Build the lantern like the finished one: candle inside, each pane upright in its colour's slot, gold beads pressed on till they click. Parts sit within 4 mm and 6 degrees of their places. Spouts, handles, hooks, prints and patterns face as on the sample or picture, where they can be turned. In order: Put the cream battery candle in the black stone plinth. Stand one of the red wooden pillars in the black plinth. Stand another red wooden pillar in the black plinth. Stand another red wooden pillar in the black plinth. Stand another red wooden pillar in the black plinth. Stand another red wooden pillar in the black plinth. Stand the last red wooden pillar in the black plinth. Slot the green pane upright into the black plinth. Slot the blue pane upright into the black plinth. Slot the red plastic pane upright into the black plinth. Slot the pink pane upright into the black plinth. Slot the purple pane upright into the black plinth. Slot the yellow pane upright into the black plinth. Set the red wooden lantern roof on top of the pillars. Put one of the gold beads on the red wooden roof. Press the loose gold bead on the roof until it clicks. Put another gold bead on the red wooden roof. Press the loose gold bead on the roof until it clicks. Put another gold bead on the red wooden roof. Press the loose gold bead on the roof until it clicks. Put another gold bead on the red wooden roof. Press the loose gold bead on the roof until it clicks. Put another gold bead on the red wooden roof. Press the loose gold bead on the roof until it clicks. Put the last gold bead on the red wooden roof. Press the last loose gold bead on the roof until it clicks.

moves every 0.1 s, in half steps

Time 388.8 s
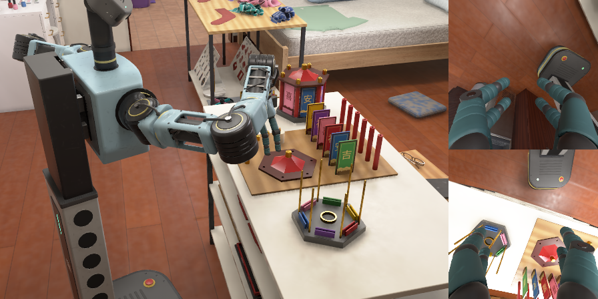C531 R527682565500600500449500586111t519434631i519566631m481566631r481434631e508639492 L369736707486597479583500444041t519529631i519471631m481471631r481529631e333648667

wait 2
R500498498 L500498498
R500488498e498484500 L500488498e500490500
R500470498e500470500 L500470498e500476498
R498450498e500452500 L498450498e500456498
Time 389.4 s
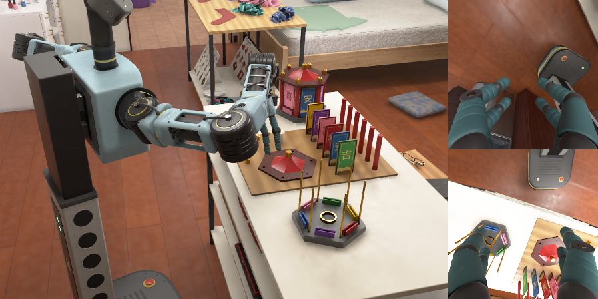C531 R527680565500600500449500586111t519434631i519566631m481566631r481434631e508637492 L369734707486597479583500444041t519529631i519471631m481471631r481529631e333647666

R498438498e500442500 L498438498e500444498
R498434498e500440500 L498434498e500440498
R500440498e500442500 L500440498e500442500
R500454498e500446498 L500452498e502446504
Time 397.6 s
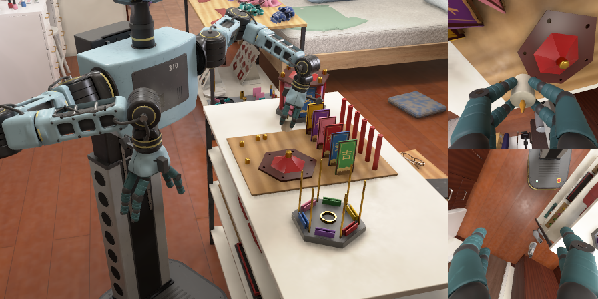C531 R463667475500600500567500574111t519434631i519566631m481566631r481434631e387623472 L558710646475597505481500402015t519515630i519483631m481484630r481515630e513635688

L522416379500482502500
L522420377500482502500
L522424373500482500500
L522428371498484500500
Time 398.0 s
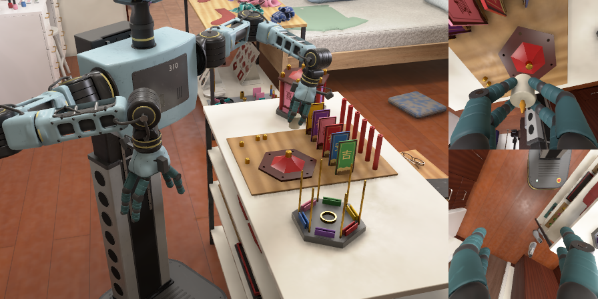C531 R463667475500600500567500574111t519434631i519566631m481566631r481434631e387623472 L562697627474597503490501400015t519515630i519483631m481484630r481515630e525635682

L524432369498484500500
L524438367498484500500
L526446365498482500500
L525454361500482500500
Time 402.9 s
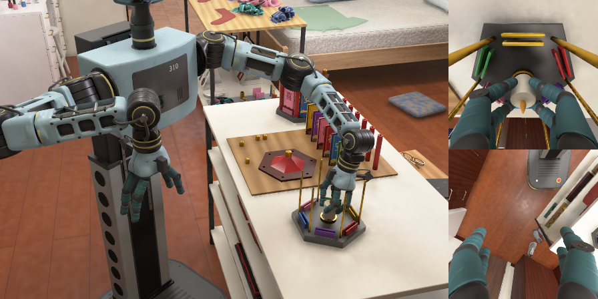C531 R463667475500600500567500574111t519434631i519566631m481566631r481434631e387623472 L579728546475597495521500402015t519516630i519484630m481484630r481516630e557649612

L498514502i502518492m502517493r502483493
L498514502i502518492m502517493r502483493
L498512502i502518492m502517493r502483493
L498510502i502518492m502517493r502483493
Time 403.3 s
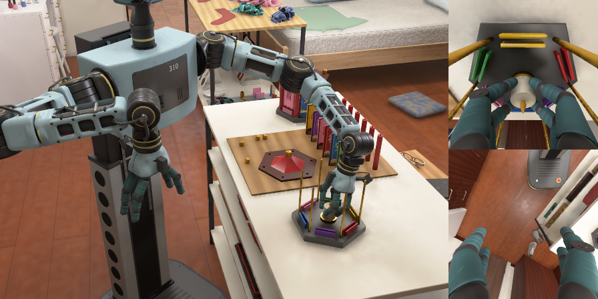C531 R463667475500600500567500574111t519434631i519566631m481566631r481434631e387623472 L579730546475597495521500402015t519516630i519484630m481484630r481516630e557650611

L498508502i502518492m502517493r502483493
Li502518492m502517493r502483493
L498498502i502518492m502517493r502483493
Li502518492m502517493r502483493
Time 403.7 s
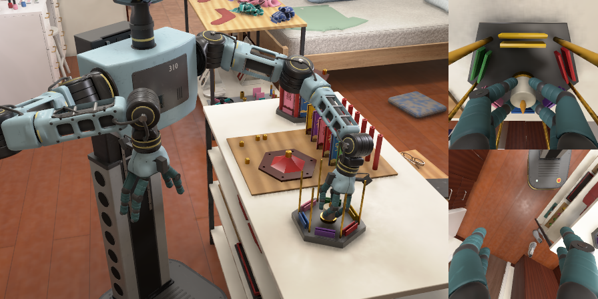C531 R463667475500600500567500574111t519434631i519566631m481566631r481434631e387623472 L579731546475597495521500402015t519516630i519484630m481484630r481516630e556651611

Li502518492m502517493r502483493
Li502518492m502517493r502483493
Li502518492m502517493r502483493
Li502518492m502517493r502483493
Lt499490497i502517493m502516494r502485494
Lt500496499i501508498m501507498r501493498
Lt500501500i500499500m500499500r500501500
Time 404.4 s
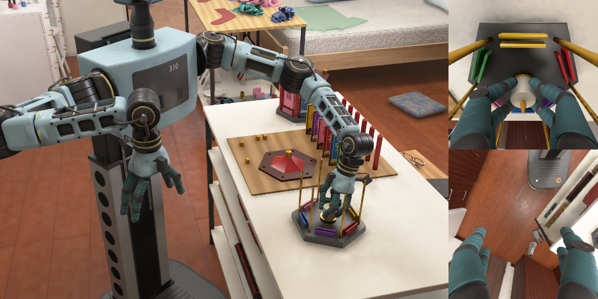C531 R463667475500600500567500574111t519434631i519566631m481566631r481434631e387623472 L579731546475597495521500402016t519516631i519484631m481484630r481516630e557651611

Lt500502500i500497500m500497500r500503500
Lt500503500i500497500m500496500r500503500
Lt500503500
Li500498500
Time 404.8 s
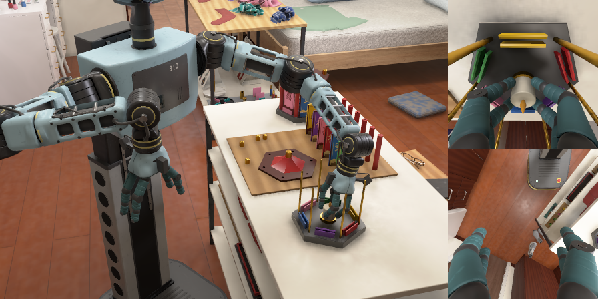C531 R463667475500600500567500574111t519434631i519566631m481566631r481434631e387623472 L579731546475597495521500402023t519519631i519480631m481480631r481520631e557651611

hold
Lm500501500
Lm500501500r500501500
Lt500501500i500499500m500499500r500502500
L498480502
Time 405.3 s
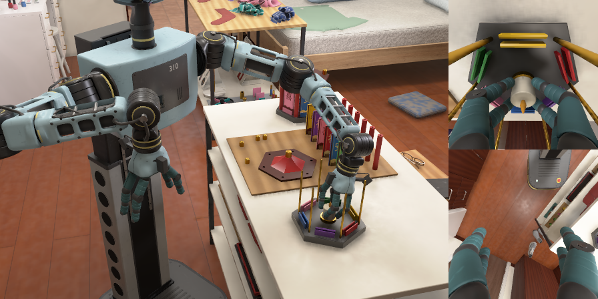C531 R463667475500600500567500574111t519434631i519566631m481566631r481434631e387623472 L579731546475597495521500402025t519520631i519479631m481480631r481520631e557651611

L498456502t500501500i500499500
L498420502
L498390502t500501500
L500368502500500498500
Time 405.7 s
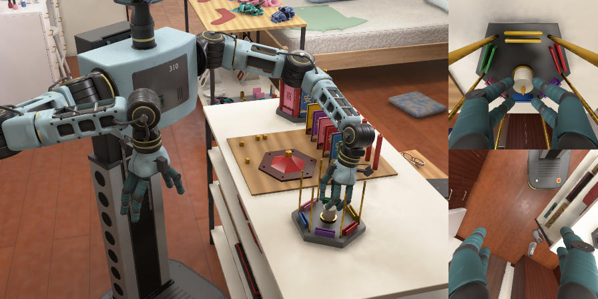C531 R463667475500600500567500574111t519434631i519566631m481566631r481434631e387623472 L579721546475597495521500402027t519521631i519478631m481478631r481521631e558646614

L500356504500498498500
L511362522502494494500
L530376547503488488500
L552404578505484484500
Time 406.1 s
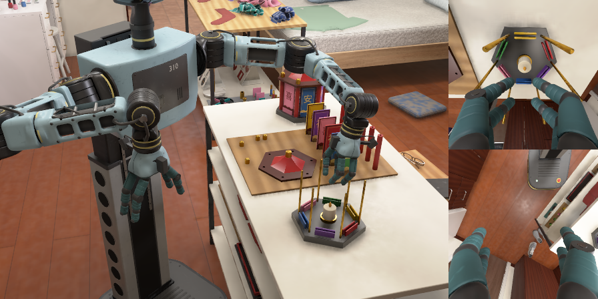C531 R463667475500600500567500574111t519434631i519566631m481566631r481434631e387623472 L580702547477597494523500403028t519522631i519478631m481478631r481522631e559637620

L567434601507480482500
L577464614507480482500
L582484620507480482500
L584494624509480480500
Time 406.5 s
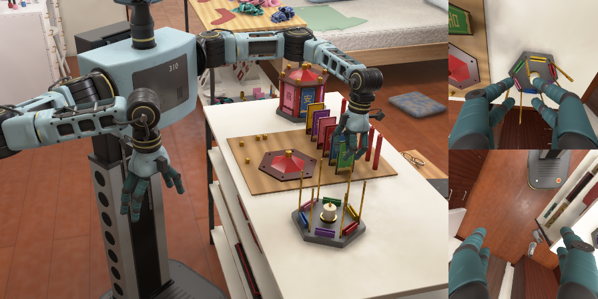C531 R463667475500600500567500574111t519434631i519566631m481566631r481434631e387623472 L592691565489599495534499406028t519522631i519478631m481478631r481522631e559634633

L584500624509480480500
L584502624511480479500e485492555
L584502622511480479500
L584504622511480479500
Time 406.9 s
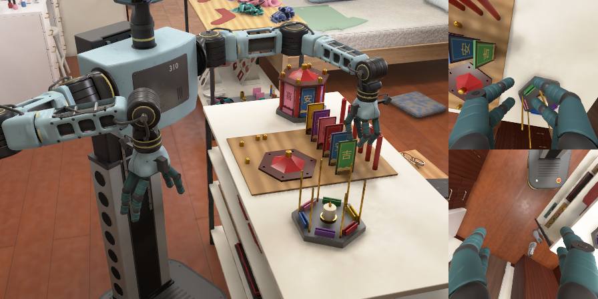C531 R463667475500600500567500574111t519434631i519566631m481566631r481434631e387623472 L604691582499600499543500410028t519522631i519478631m481478631r481522631e556633643

L584506622511480481500
L582512622511480481500
L580520620511482481500
L571530603509486486500
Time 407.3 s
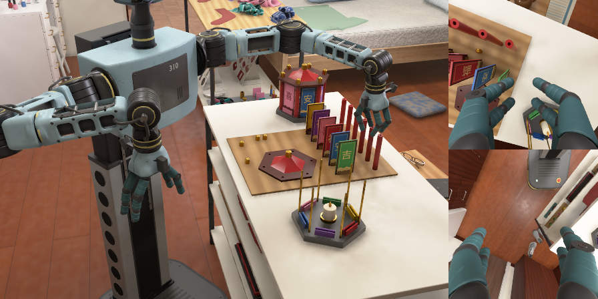C531 R463667475500600500567500574111t519434631i519566631m481566631r481434631e387623472 L618693601508600505553500415028t519522631i519478631m481478631r481522631e555633648

L556540583
L539540554
L519538531
L509526514
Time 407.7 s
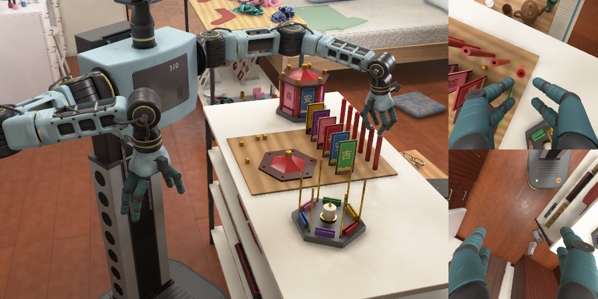C531 R463667475500600500567500574111t519434631i519566631m481566631r481434631e387623472 L627699614512599509557500418028t519522631i519478631m481478631r481522631e555635648

L500518506
L498508502
hold
hold
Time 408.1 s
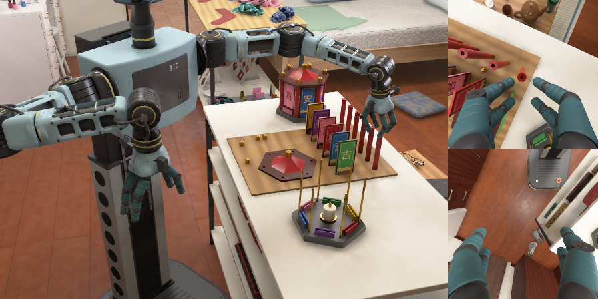C531 R463667475500600500567500574111t519434631i519566631m481566631r481434631e387623472 L628702615513599509557500418028t519522631i519478631m481478631r481522631e555636648

hold
L498520504
L496540508
L496550510
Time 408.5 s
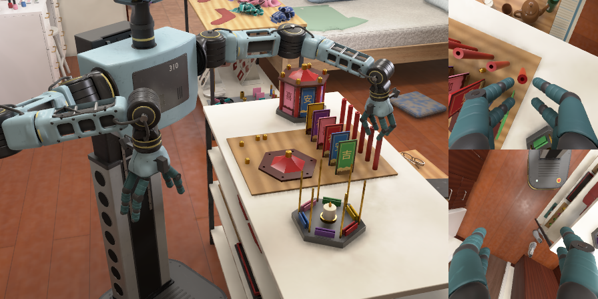C531 R463667475500600500567500574111t519434631i519566631m481566631r481434631e387623472 L628706616513599509557500418028t519522631i519478631m481478631r481522631e555637647

L496548506
L498536504
L498524500
hold
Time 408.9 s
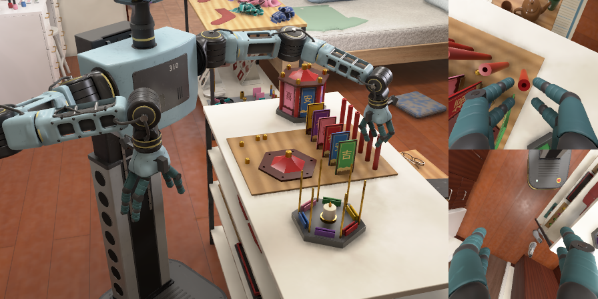C531 R463667475500600500567500574111t519434631i519566631m481566631r481434631e387623472 L628712616513599509557500418028t519522631i519478631m481478631r481522631e555639647

hold
hold
hold
L496500498t500496500i500505500m500504500r500496500
L494502498
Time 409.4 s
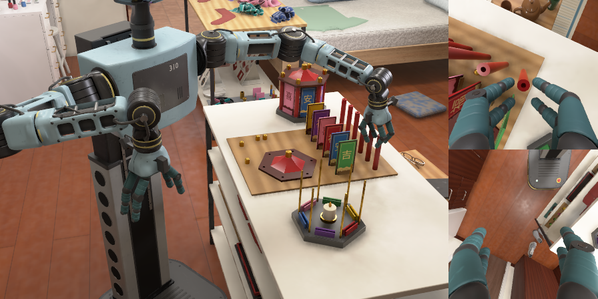C531 R463667475500600500567500574111t519434631i519566631m481566631r481434631e387623472 L628712616513599509557500418024t519520631i519480631m481480631r481520631e555639646

Lt500496500r500496500
Lt500496500i500505500m500504500r500496500
L496498500t500496500i500505500m500504500r500496500
Lt500496500m500504500r500496500
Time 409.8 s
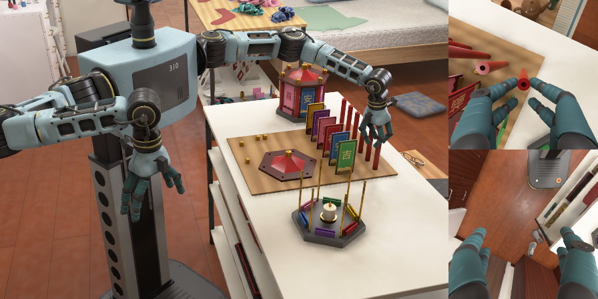C531 R463667475500600500567500574111t519434631i519566631m481566631r481434631e387623472 L627712616513599509557500418015t519516631i519485631m481484631r481516631e555639647

Lt500498500i500502500m500504500r500496500
L498498500t499501500i500499500m500504500r500496500
Lm500504500r500496500
Lm500504500r500496500
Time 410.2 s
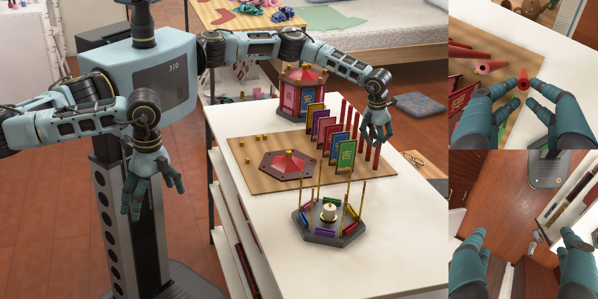C531 R463667475500600500567500574111t519434631i519566631m481566631r481434631e387623472 L627712616513599509557500418016t518516631i519484631m481488631r481512631e555639647

Lm500504500r500496500
Li500501500m500504500r500496500
Lm500504500r500496500
Lm500504500r500501500
Lt500497499i500505498m500503499r500497499
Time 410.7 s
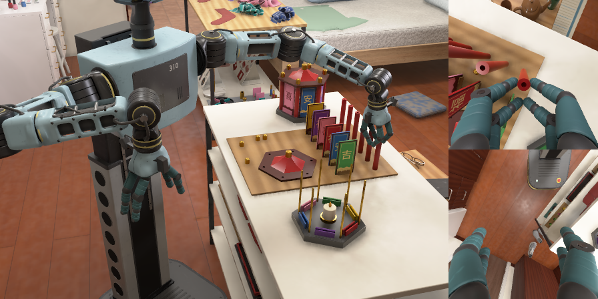C531 R463667475500600500567500574111t519434631i519566631m481566631r481434631e387623472 L627712616513599509557500418016t518517631i519485631m481493631r481508631e555639647

Lt500491497i500514494m500511494r500488494
Lt500485494i500522490m500519489r500479489
L498494500t500484493i500523488m500521487r500477487
L498474500i500523489m500520488
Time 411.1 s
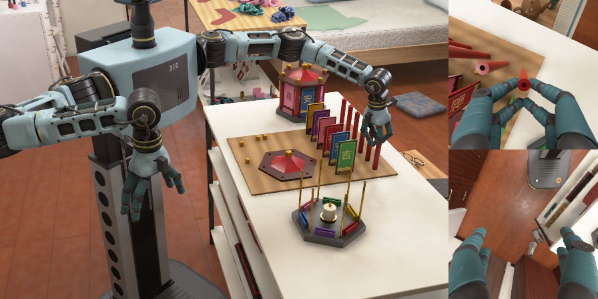C531 R463667475500600500567500574111t519434631i519566631m481566631r481434631e387623472 L627712616513599509557500418011t518514630i519487630m481495630r481506630e555639647

L494446498
L481416487500498498500
L465398472500496500500
L442398451500494500500
